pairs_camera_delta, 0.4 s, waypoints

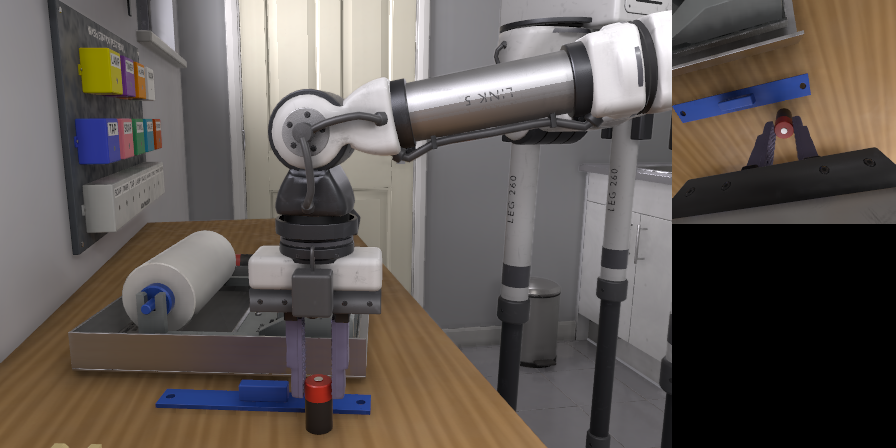R -16 142 500, 1 98 19, 100 1 -7, 25. Base. Camera 278, -1 -98 -19

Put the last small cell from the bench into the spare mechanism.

position x=+0 y=-8 z=-2 rotation rx=+0.3 ry=+0.4 rz=-0.1 grip=-7 | base forward=+0 left=+0 turn_left=+0.0
